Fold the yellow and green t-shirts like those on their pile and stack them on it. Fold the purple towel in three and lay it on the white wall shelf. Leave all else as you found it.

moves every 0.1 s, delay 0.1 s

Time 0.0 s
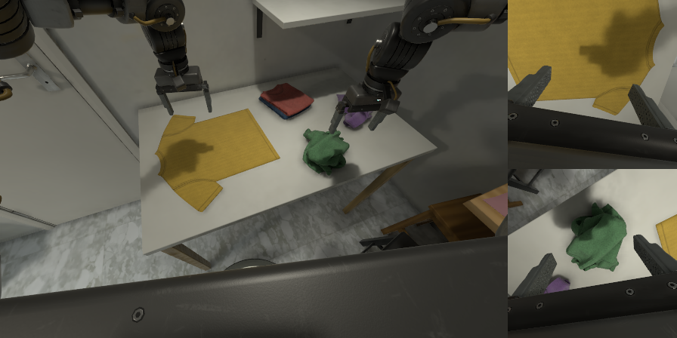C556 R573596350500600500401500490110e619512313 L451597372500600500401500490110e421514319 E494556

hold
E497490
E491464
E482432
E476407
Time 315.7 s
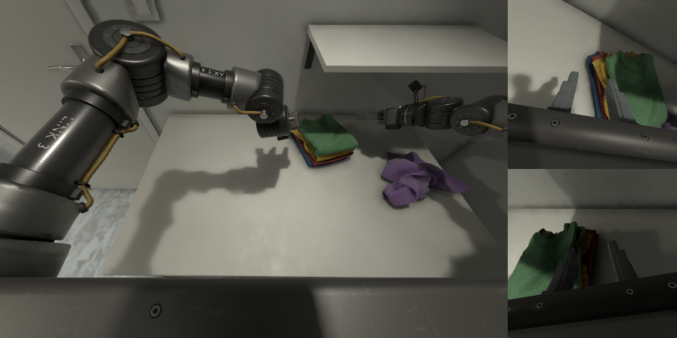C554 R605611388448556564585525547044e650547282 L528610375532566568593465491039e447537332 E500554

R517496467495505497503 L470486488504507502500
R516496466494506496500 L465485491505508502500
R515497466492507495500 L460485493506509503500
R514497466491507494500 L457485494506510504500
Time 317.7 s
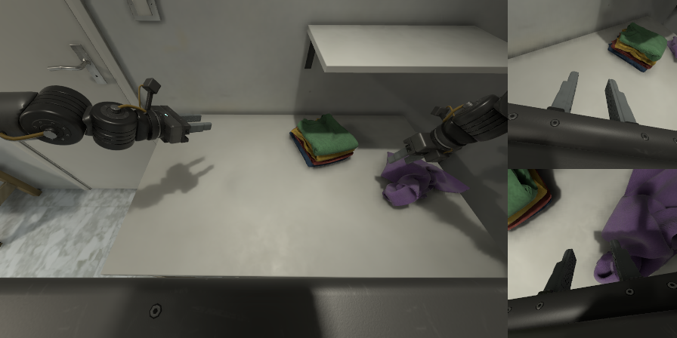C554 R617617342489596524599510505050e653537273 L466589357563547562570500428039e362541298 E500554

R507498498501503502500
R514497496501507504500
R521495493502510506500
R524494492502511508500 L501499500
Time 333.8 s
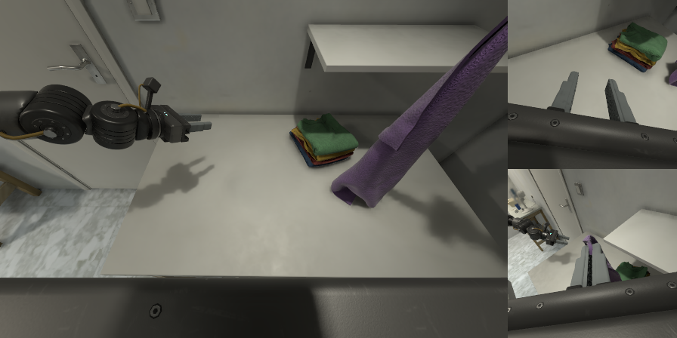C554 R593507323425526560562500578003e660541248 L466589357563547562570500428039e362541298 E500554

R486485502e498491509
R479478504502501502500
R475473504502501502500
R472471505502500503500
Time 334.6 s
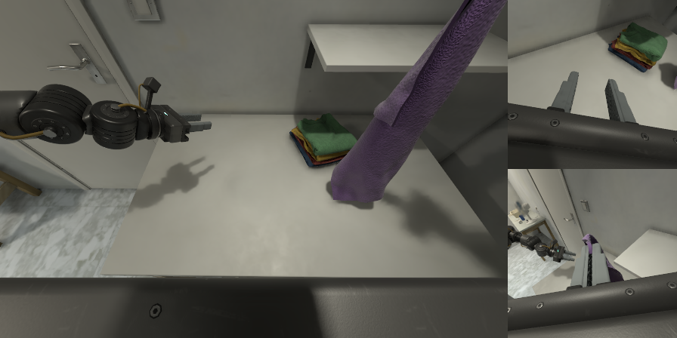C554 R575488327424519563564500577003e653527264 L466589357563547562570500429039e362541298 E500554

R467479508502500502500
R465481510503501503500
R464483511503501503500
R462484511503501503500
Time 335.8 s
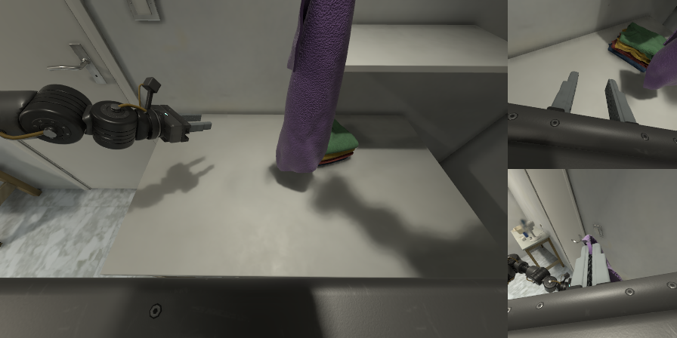C554 R529474340424511565565500576003e628504292 L466589357563547562570500429039e362541298 E500554

R477499505
R487500502
hold
hold
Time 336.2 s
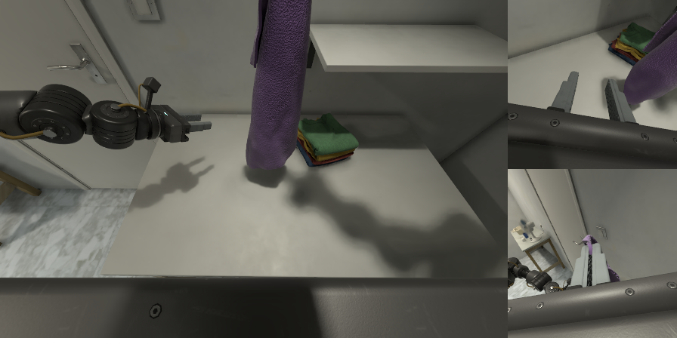C554 R521474342425511565565500576003e623502295 L466589357563547562570500428039e362541298 E500554

hold
hold
hold
hold
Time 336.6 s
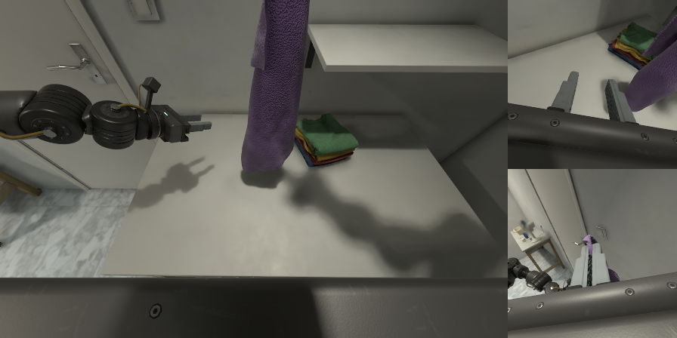C554 R521474342424511565565500576003e623502295 L466589357563547562570500428039e362541298 E500554

hold
hold
hold
hold
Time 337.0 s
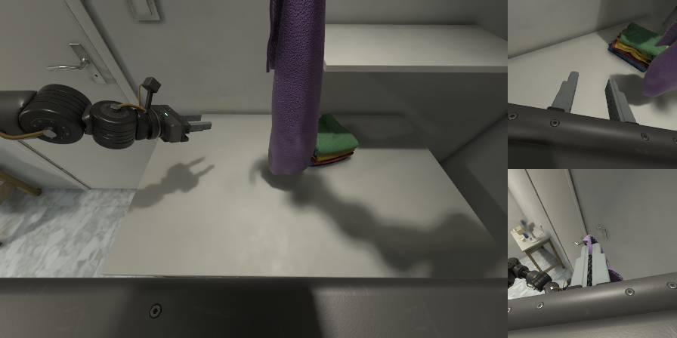C554 R521474342424511565565500576003e623502295 L466589357563547562570500428039e362541298 E500554

hold
hold
hold
hold
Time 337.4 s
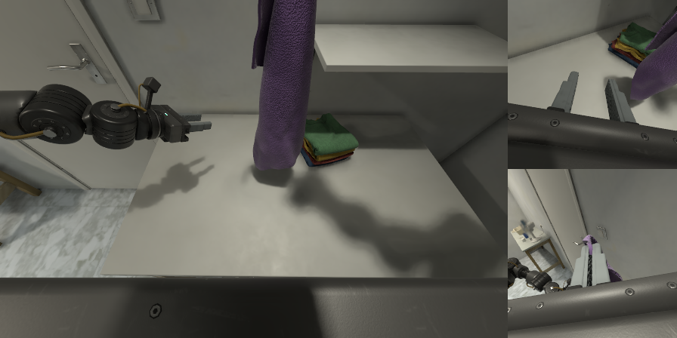C554 R521474342424511565565500576003e623502295 L466589357563547562570500428039e362541298 E500554

hold
hold
hold
hold
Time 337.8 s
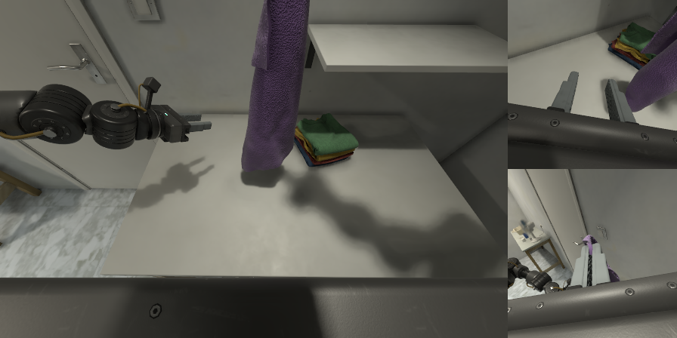C554 R521474342424511565565500576003e623502295 L466589357563547562570500428039e362541298 E500554

hold
hold
hold
hold
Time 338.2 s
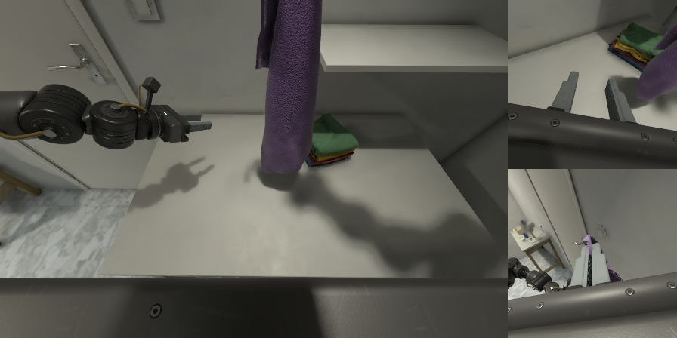C554 R521474342424511565565500576003e623502295 L466589357563547562570500428039e362541298 E500554

hold
hold
hold
hold
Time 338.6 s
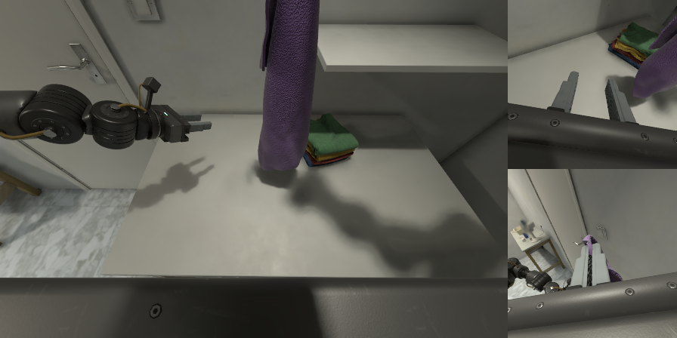C554 R521474342424511565565500576003e623502295 L466589357563547562570500428039e362541298 E500554

hold
hold
hold
hold
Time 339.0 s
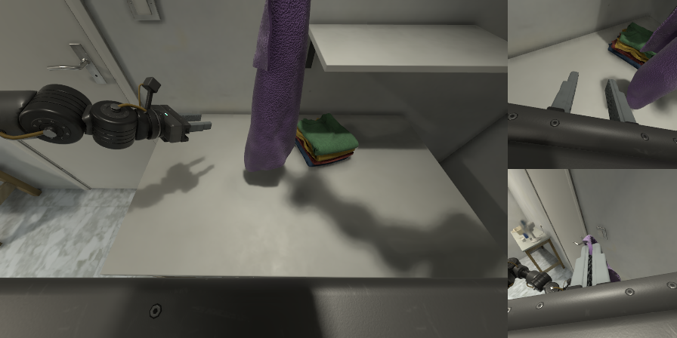C554 R521474342424511565565500576003e623502295 L466589357563547562570500428039e362541298 E500554

hold
hold
hold
hold
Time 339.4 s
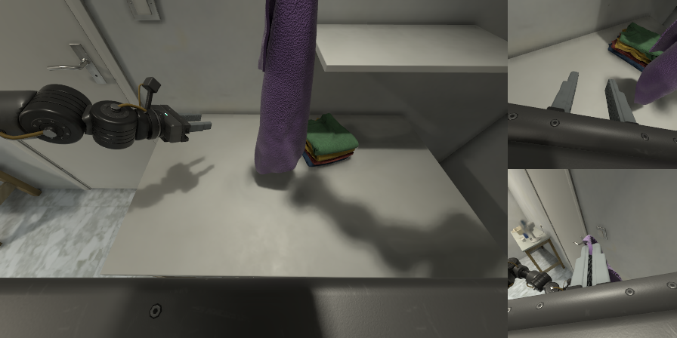C554 R521474342424511565565500576003e623502295 L466589357563547562570500428039e362541298 E500554

hold
hold
hold
hold
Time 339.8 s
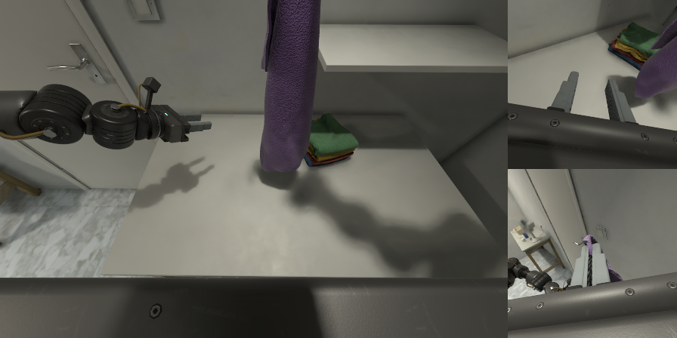C554 R521474342424511565565500576003e623502295 L466589357563547562570500428039e362541298 E500554

hold
hold
hold
hold
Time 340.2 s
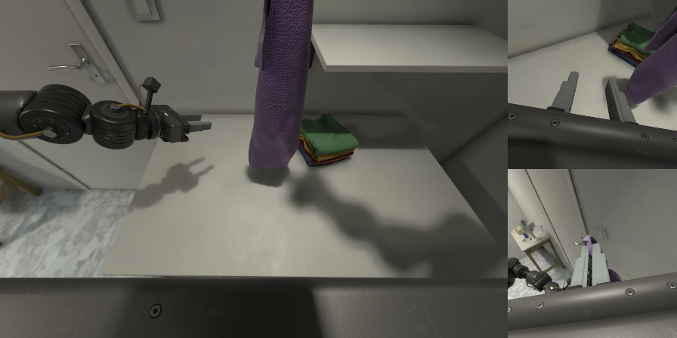C554 R521474342424511565565500576003e623502295 L466589357563547562570500428039e362541298 E500554

hold
hold
hold
hold
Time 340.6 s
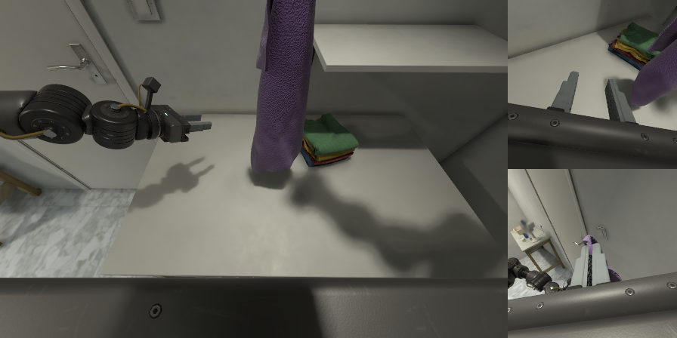C554 R521474342424511565565500576003e623502295 L466589357563547562570500428039e362541298 E500554

hold
hold
hold
hold
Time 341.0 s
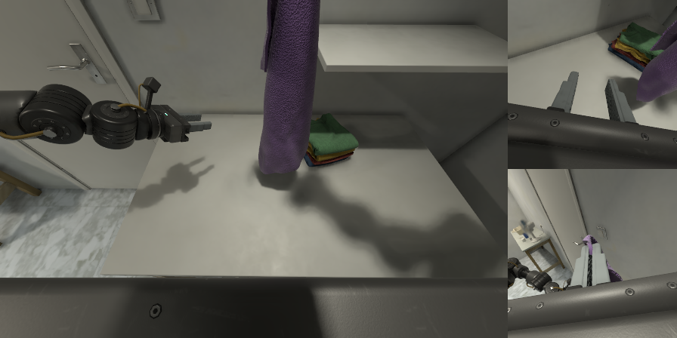C554 R521474342424511565565500576003e623502295 L466589357563547562570500428039e362541298 E500554

hold
hold
hold
hold
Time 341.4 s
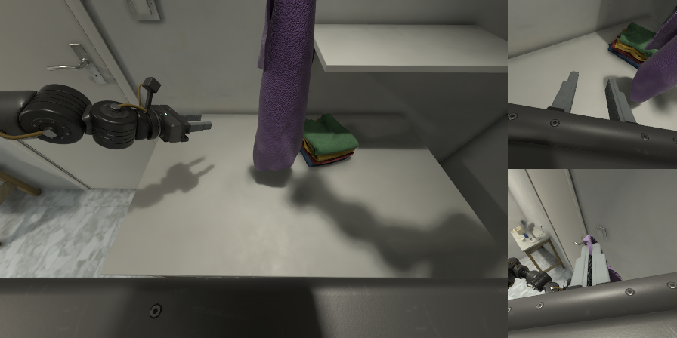C554 R521474342424511565565500576003e623502295 L466589357563547562570500428039e362541298 E500554

hold
hold
hold
hold
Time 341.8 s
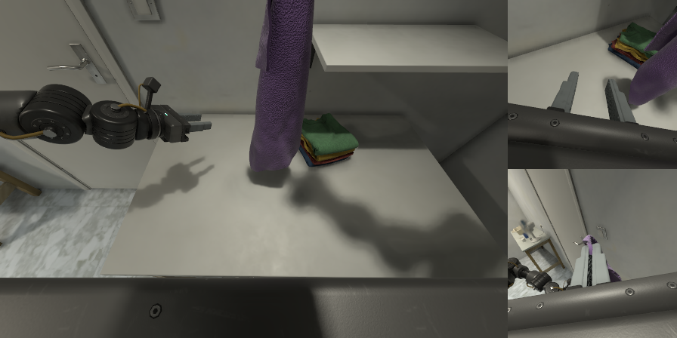C554 R521474342424511565565500576003e623502295 L466589357563547562570500428039e362541298 E500554

hold
hold
hold
hold
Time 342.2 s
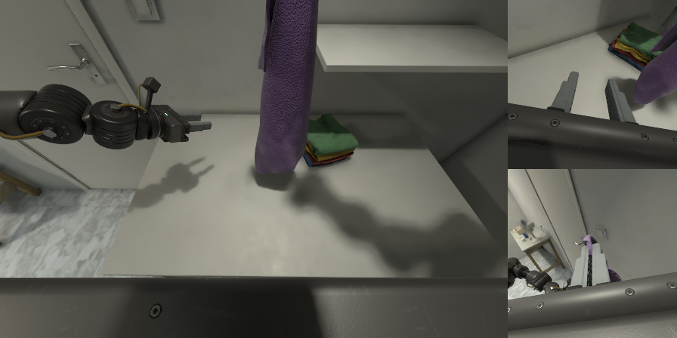C554 R521474342424511565565500576003e623502295 L466589357563547562570500428039e362541298 E500554

hold
hold
hold
hold
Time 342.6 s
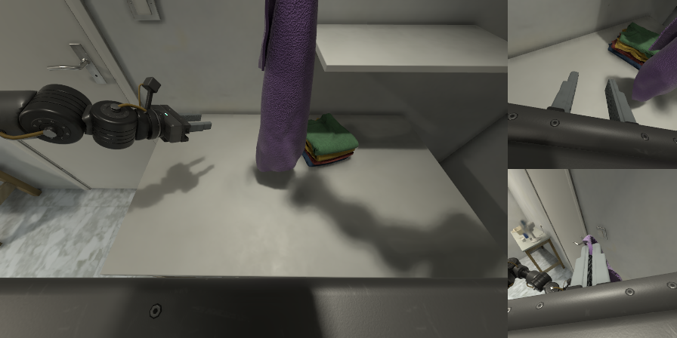C554 R521474342424511565565500576003e623502295 L466589357563547562570500428039e362541298 E500554

hold
hold
hold
hold
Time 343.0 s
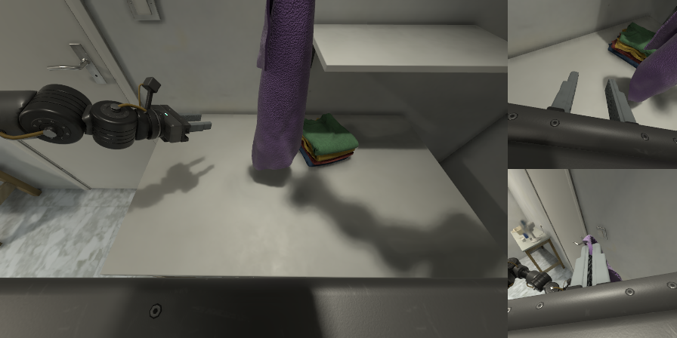C554 R521474342424511565565500576003e623502295 L466589357563547562570500428039e362541298 E500554

hold
hold
hold
hold
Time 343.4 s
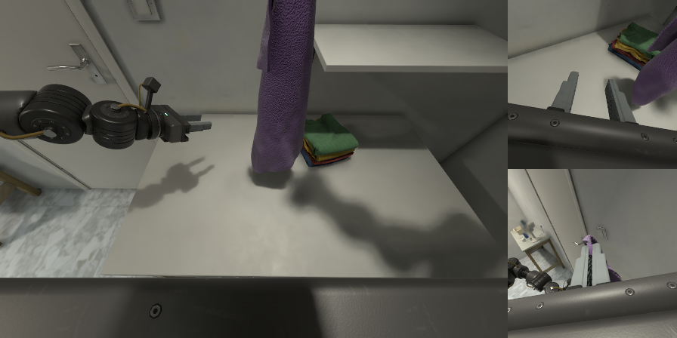C554 R521474342424511565565500576003e623502295 L466589357563547562570500428039e362541298 E500554

hold
hold
hold
hold
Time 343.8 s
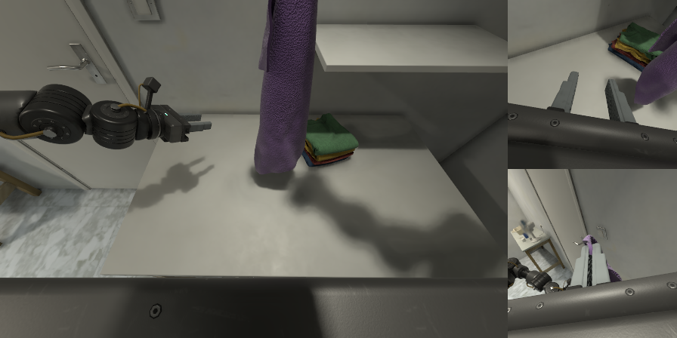C554 R521474342424511565565500576003e623502295 L466589357563547562570500428039e362541298 E500554

hold
hold
hold
hold
